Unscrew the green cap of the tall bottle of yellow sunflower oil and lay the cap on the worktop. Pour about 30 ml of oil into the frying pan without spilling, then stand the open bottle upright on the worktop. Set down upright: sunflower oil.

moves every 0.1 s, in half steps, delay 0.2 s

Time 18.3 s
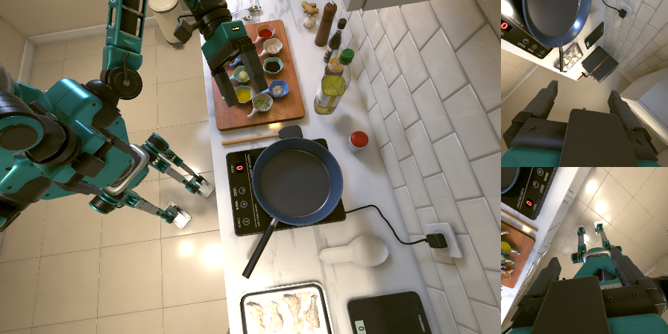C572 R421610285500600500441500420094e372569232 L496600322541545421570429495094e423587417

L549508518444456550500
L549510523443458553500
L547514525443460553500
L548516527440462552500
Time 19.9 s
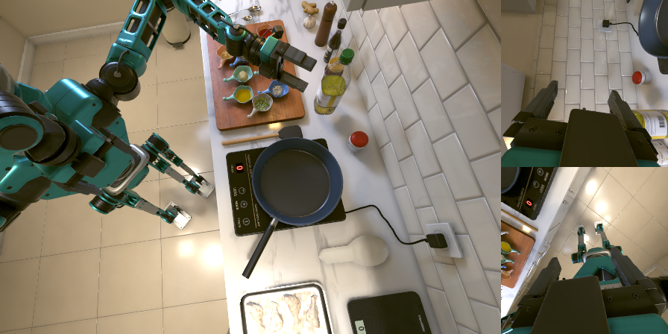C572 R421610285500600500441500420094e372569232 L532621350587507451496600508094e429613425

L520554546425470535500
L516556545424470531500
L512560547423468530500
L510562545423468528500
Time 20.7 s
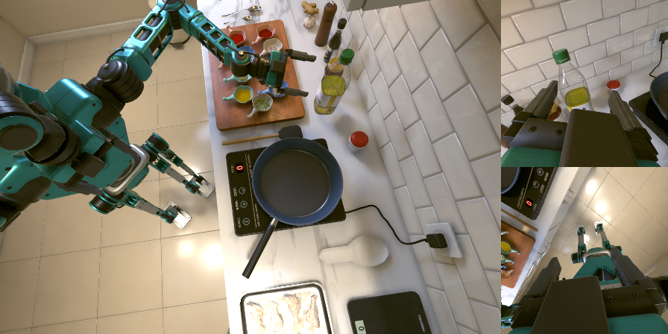C572 R421610285500600500441500420094e372569232 L539646370598512485482535408094e430632426

L499526519469486507500
L499514511484492503500
hold
L500500500498500501500
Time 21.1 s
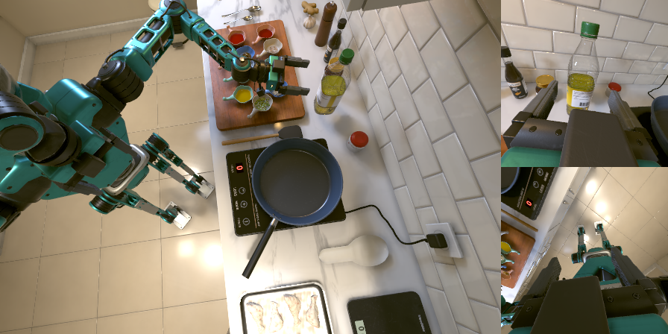C572 R421610285500600500441500420094e372569232 L539655376598517496496501400094e430636426

hold
hold
L510504499
L527510498
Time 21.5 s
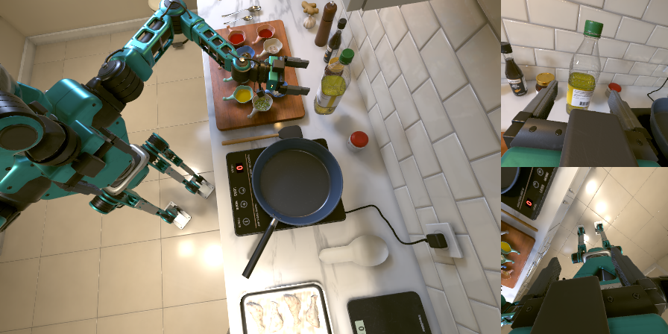C572 R421610285500600500441500420094e372569232 L539655376598517496496499400094e429636426

L548518498
L567524501
L571524501
L567520501
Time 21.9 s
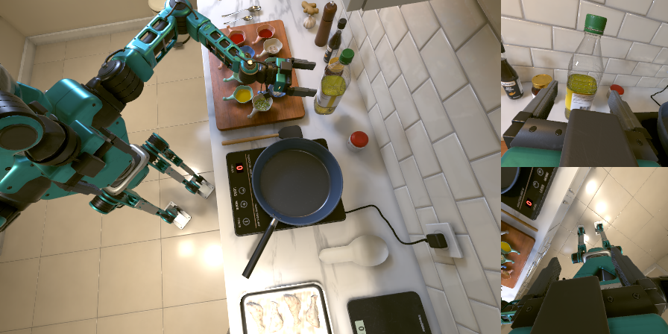C572 R421610285500600500441500420094e372569232 L549658376598517496496500400094e438634422

L558514499
L551510497
L543506497
L531504499
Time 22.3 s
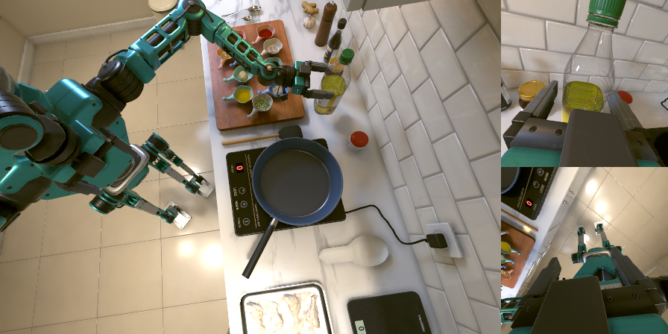C572 R421610285500600500441500420094e372569232 L562662376598517495495500400094e449629415

L518502499
hold
hold
L498500501500500500468
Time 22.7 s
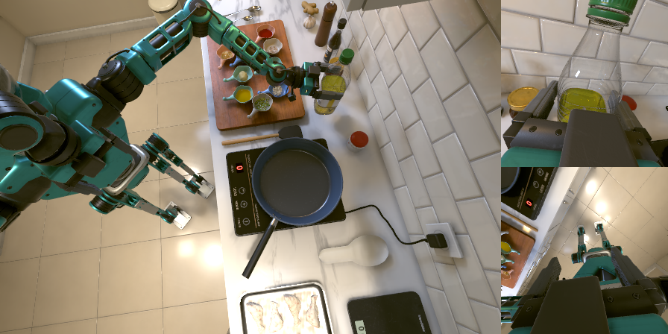C572 R421610285500600500441500420094e372569232 L567662375598517495495500400094e453628412

hold
hold
hold
L501500502
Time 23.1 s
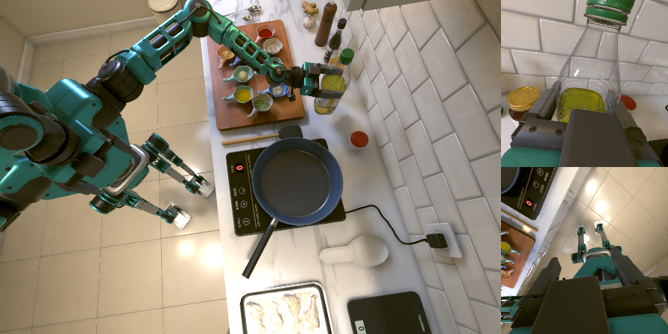C572 R421610285500600500441500420094e372569232 L567662375598517495495500400080e453628412

hold
hold
hold
hold
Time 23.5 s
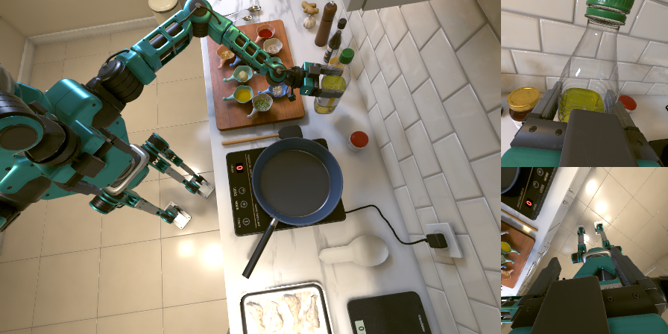C572 R421610285500600500441500420094e372569232 L567662375598517495495500400078e453628412

hold
L501502502
hold
hold
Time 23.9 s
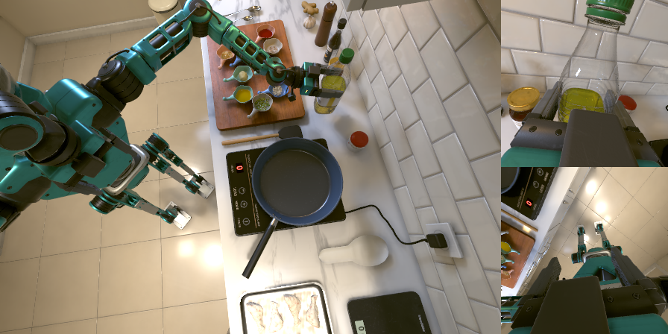C572 R421610285500600500441500420094e372569232 L567662375598517495495500400078e453628412

R502498501500500500492 L501500502
R510492499501502498500 L499492502
R522484497501506496485 L494480502
R541468496503512491500 L486456494502502499500
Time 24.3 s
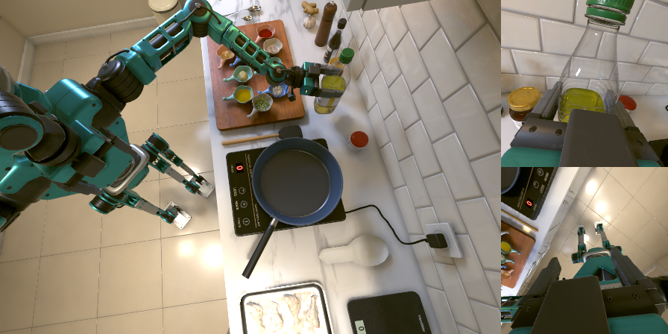C572 R422609285501600500440501420091e372569232 L567662376598518496496500400078e452628413

R559454495504516484490 L476436484501506498500
R577450491504520480500 L464422471501514496500
R588452492506522479492 L456418459503522495500
R585462491506522479500e522498537 L450418444505528494500
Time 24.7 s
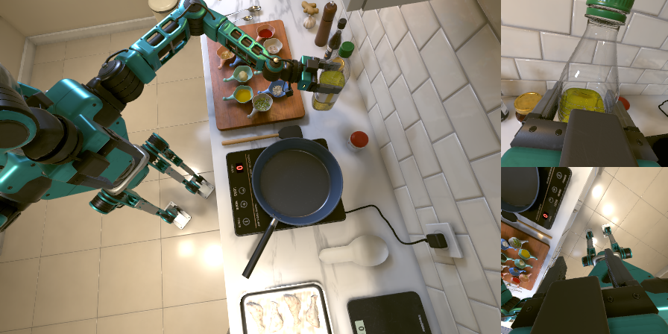C572 R433601284509600502433508426071e374569236 L563653374598518493492501400078e449629416

R576474489504520480492e518498532 L446420433505534494500
R555484494504514484500 L443422428504536493500
R534494496503516491500 L438428427504538493500
R516500497511546497500 L433440424505538494500
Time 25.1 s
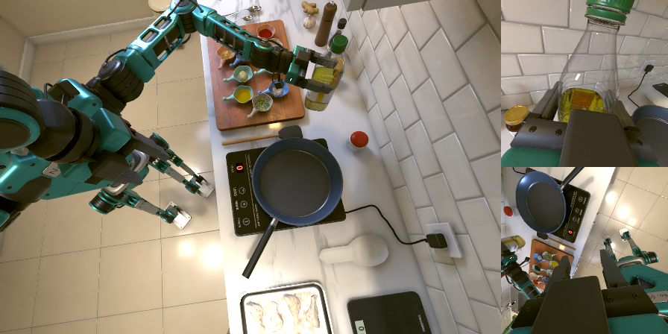C572 R450594282523597504424521438055e379568244 L552637361594517472471504404078e441631421

R502500499523580501500 L431452423504538493500
R498498501528596502500 L424468423504538493500
R498498499526598503500e486486515 L419482420505538494500
R498500501526598505500 L417490419505538494500
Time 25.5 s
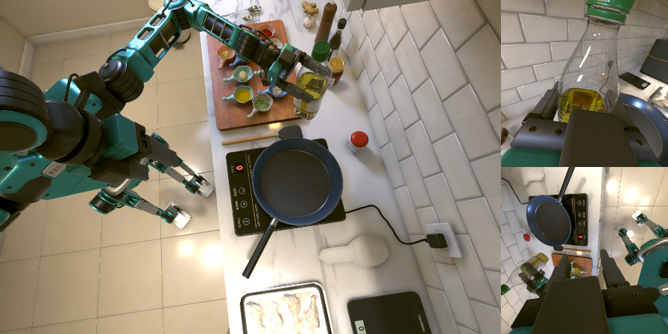C572 R454594282526596504406527479055e380568246 L537626345584515447446509417078e438630423

R498500501528598504500 L417492419504538493500
R500500500528598504500 L415494419505538494500
R499500498526598503500e484484517 L413496420506538494500
R498500501526598503500 L414496422505538494500
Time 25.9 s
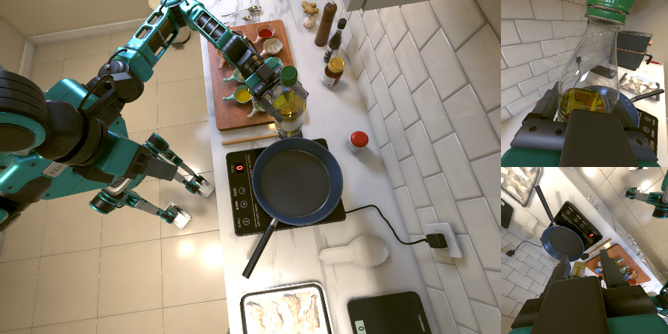C572 R454594282526596505424518562055e377565249 L517626326563516424423514438078e436627424

R498498501526598505500 L414496422505538494500
R498500501526598505500 L414498422505538494500
R500500500528598504500e487488521 L414502424505536494500
R498500501528598504500 L412508424505536494500
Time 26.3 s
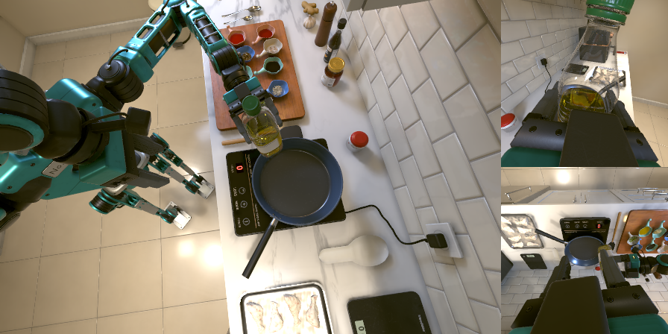C572 R454594282526596504488500599055e374563253 L498626308540518410409519463078e441627421

R498498499526598505500e494496508 L413512426505536494500
R500500500526598505500e500500500 L415516426505534496500
R500500500526598505500e500500500 L415518427505534496500
R498500501526598505500e500500500 L422518436505532496500
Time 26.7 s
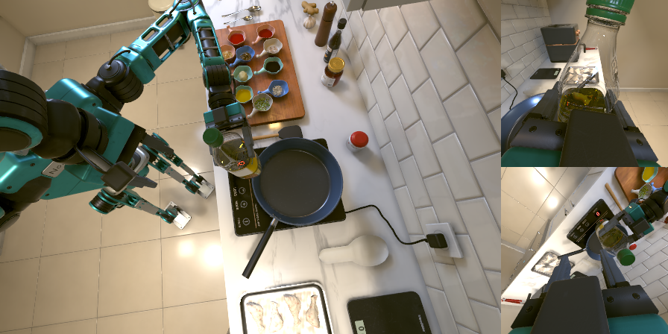C572 R454594282526596504559481579055e373561256 L479629291515520403403523490078e450626415

R498500501526600503500 L434514447505526496500
R499500498526598503500e498500501 L455508463503518497500
R500498500528598504500e504504493 L473504479501512498500
R500498500528598504500 L489500491
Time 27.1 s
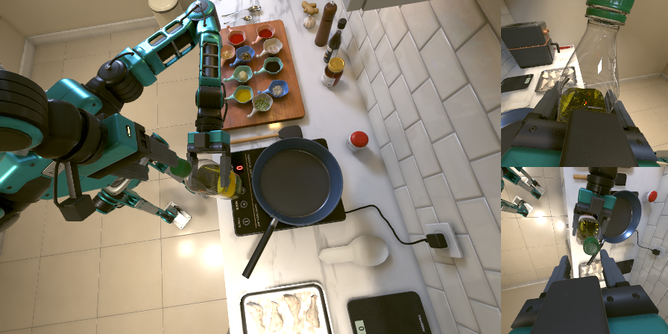C572 R454594282527596504596473512055e372561256 L465633279496524403404525510078e459626405

R498500501524592503500
R497500503515556502500
R499500502506518500500
L500498500
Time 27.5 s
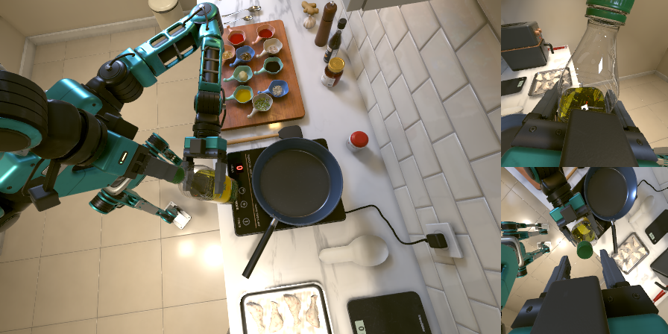C572 R454593282527596504585478452055e372560258 L464633278494524403404526513078e461626404

R499500498
R500500500
R502510499
R504522501
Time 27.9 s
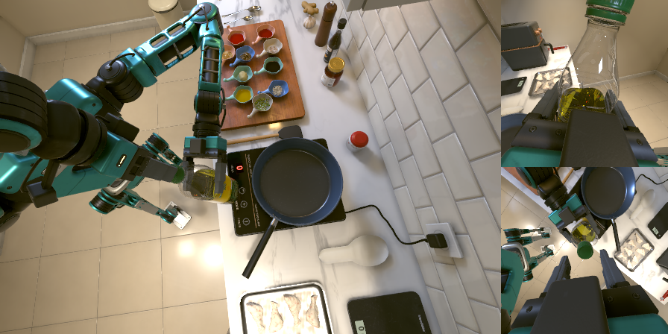C572 R454594282527596504583479449055e371560258 L464633278494524403404525513078e461626404

R508534500
R511542501501500502500
R511538501
R508526500
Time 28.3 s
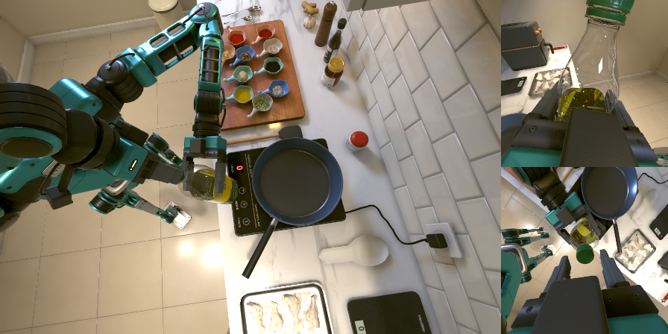C572 R455599282527596504584479449055e372560257 L464633278494524403404525513078e461626404

R502512499
hold
hold
R499500502500500500464
